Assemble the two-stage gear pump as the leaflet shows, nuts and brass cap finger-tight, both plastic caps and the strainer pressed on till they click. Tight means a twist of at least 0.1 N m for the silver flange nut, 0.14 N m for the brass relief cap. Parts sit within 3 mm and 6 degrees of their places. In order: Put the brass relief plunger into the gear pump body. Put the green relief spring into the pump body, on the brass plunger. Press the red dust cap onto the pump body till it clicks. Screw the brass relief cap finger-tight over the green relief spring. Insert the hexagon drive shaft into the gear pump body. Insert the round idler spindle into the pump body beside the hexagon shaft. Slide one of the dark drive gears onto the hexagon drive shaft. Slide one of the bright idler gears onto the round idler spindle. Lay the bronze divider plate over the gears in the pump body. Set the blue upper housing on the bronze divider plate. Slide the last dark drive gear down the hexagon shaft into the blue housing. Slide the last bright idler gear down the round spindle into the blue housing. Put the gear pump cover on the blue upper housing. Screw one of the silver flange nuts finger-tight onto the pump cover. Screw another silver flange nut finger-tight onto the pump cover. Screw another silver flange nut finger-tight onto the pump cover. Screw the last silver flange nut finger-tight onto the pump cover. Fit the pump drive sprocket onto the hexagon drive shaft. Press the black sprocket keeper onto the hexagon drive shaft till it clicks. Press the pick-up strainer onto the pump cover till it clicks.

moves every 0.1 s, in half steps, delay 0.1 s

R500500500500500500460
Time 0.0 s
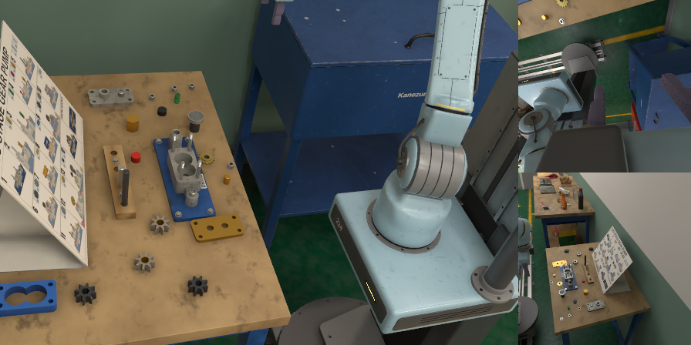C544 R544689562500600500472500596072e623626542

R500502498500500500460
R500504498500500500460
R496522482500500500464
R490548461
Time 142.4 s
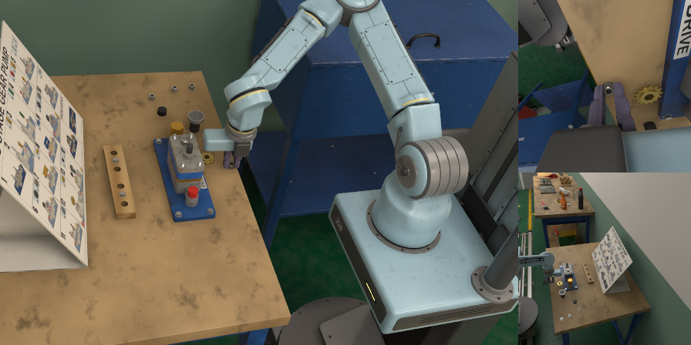C544 R534763524501600501402501480012e586675575

R500460500500498500500
R495434493500492500500
R485414485500482500500e512450479
R471408467500458498500e493452469
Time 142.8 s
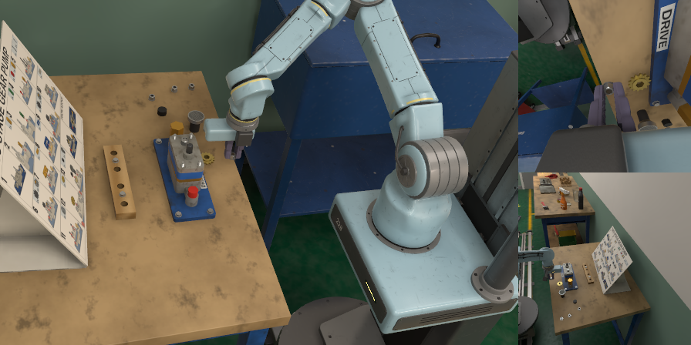C544 R534754523500600500403500477012e588669573

R456418452498434498500
R441448438500418500500
R438474432500410500500
R447492441500422500500
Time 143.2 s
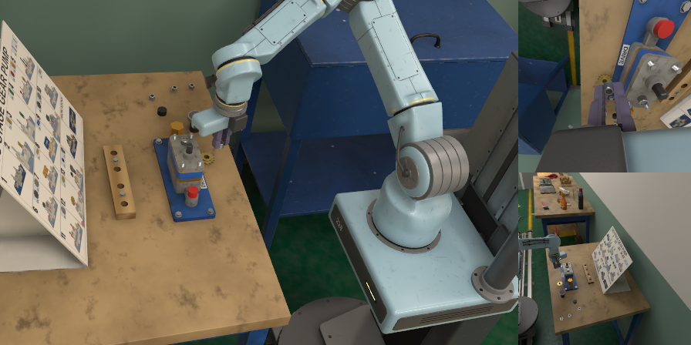C544 R523737512500600501428501431012e582661565

R462498458500442500500
R474500474498462502500
R482502482500476500500
R491500491500486500500
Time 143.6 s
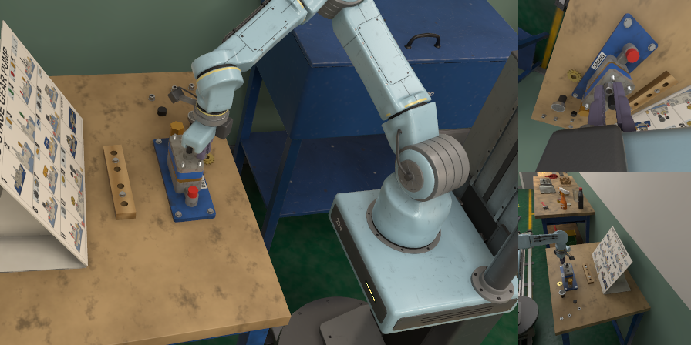C544 R515737503500600500459500409012e572662558

R496500496
R500504500
R500506500
R500504500e498508504
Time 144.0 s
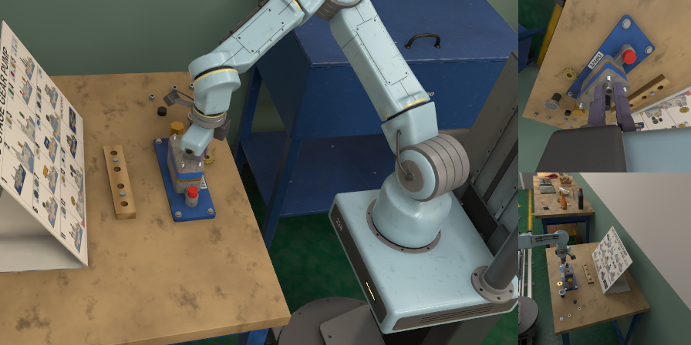C544 R514737503500600500463500407012e570662557

R500502500
hold
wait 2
R500502500
R500504500500500502500
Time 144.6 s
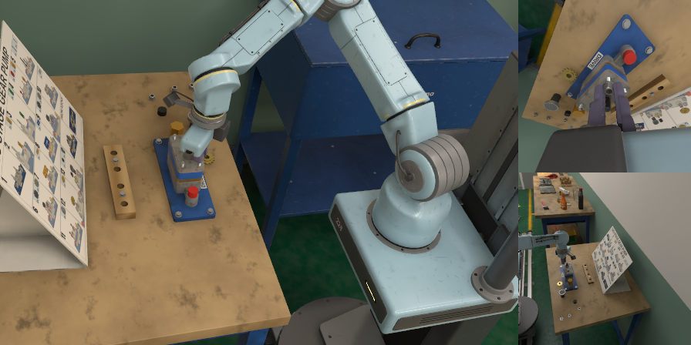C544 R514738503500600500463500407012e570663557

R500508500
R500510500
R500512500
R500512500
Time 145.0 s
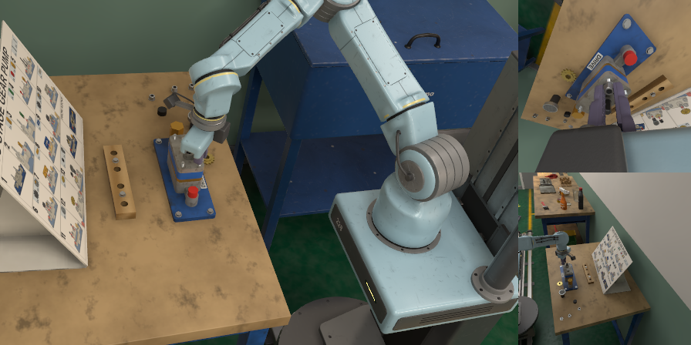C544 R514739502500600500463500407012e570664558

R500508500
hold
R500502500
hold
R500502500500506500500
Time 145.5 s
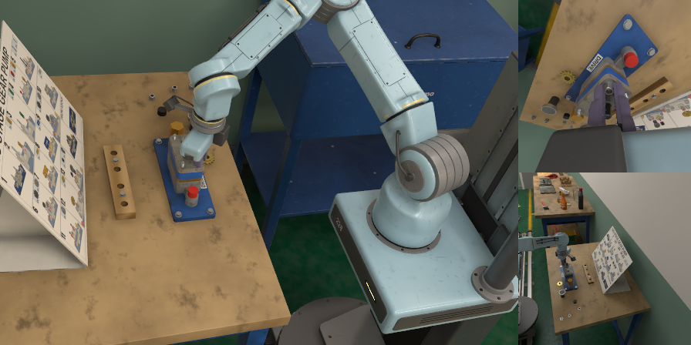C544 R514741502500600500463500407012e569665558

R502502500500534500500
R502502498500566500500
R504502498500586500500e498502500
R504502496500596500500
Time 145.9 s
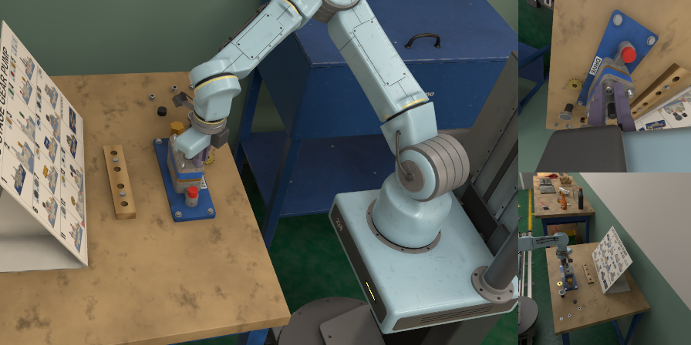C544 R515741502500600500435500424012e569665558

R502502496500598500500
R502502496500598500500e496502498
R500502496500600498500
R500502496500598498500
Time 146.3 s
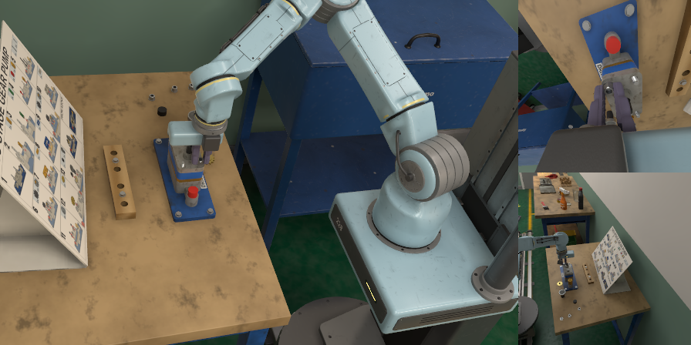C544 R515741501500600501401500485012e569665558

R498502496500598500500e496502498
R498502496500598500500
R498502496500594500500
R498502498500572500500e494504497
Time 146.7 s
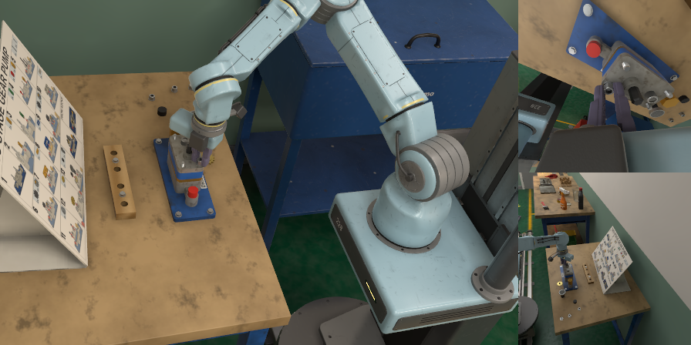C544 R515741500500600500416500555012e568665557

R498502498500550500510
R498502500500528500504
hold
R500492500
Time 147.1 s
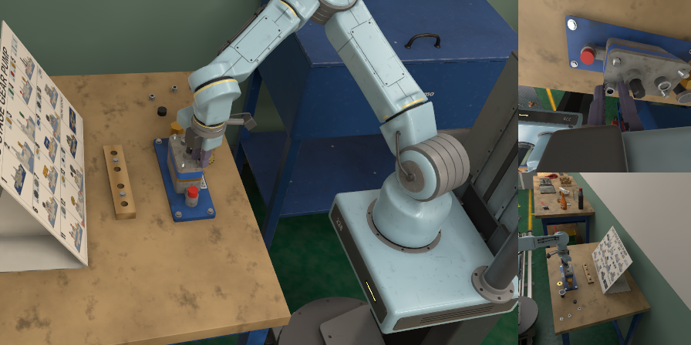C544 R515741500500600500438500578016e568665557

R502480498500498500500
R502482498500480500500
R504492500500458500500
R504500502500434500500
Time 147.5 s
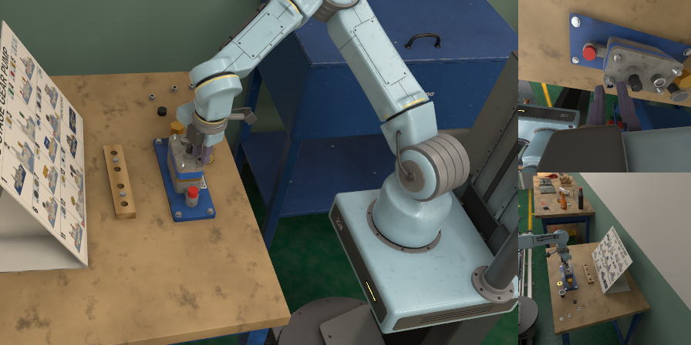C544 R515738500500600500430500571016e569663556

R506500505502414500503e504504504
R503500506502406500500
R501500508500404500500
R499500508500402500500
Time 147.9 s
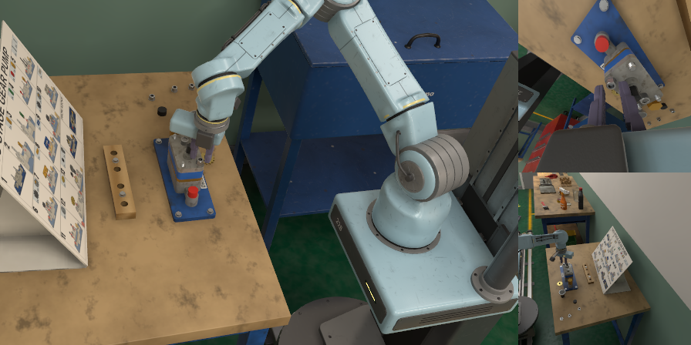C544 R516738501500600501401500516019e569663557

R499500508500402500500
R497500508500404500500e503504506
R495500508500402500500e501508508
R493500507500402500500e500506504
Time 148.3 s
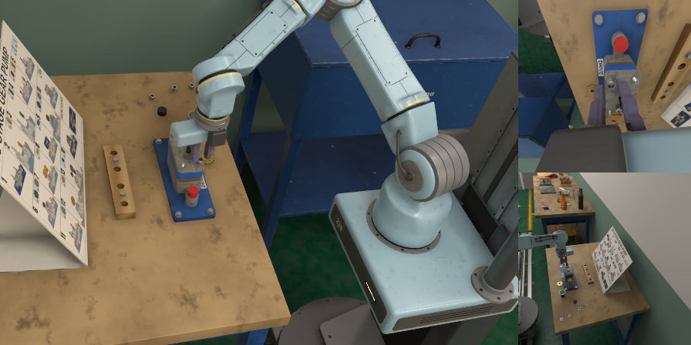C544 R516738502500600501416500446019e570663558

R495500506500414500500e500502502
R498500504500434498500
R496506500500456498500
R496516496500480500500
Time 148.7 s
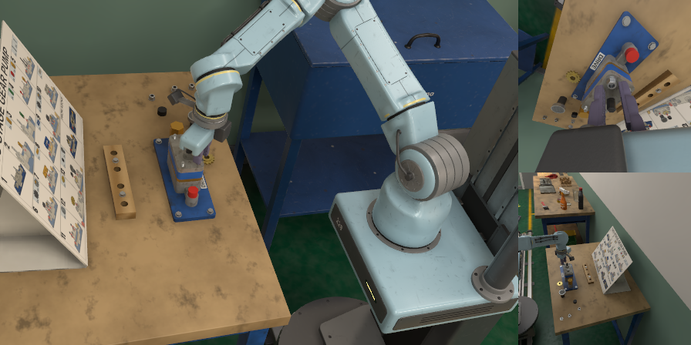C544 R515738503500600501459501409019e570664558

R499518494500496500481
R500510496500500500500
hold
hold
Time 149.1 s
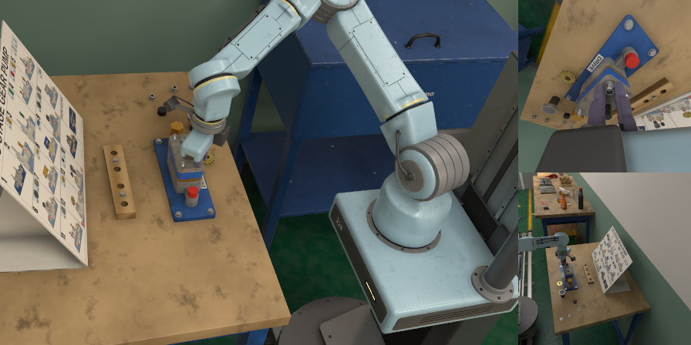C544 R515741503500600501464501407013e569665558

hold
hold
R500500500500516500500
R502500500500548500500
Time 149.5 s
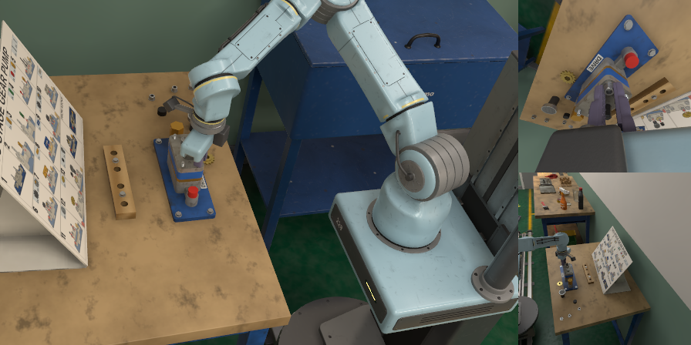C544 R515741502500600501463501407012e569665558

R502500498500576500500e500504502
R502500498500592500500
R502502496500596500500
R502500496500600500500
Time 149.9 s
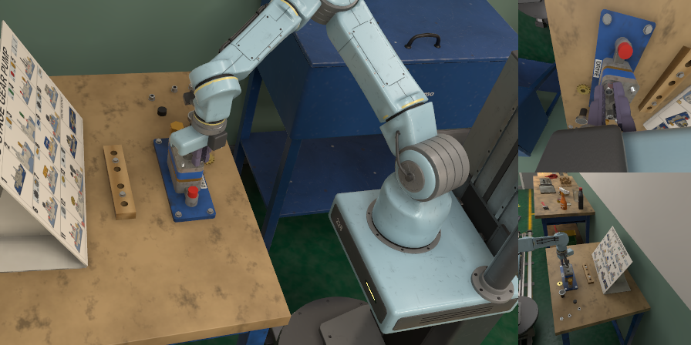C544 R515741502500600501418501443012e569666558

R500500496500600500500e498504500
R500500496500598500500
R500500496500598500500
R498500496502600500500e494502497
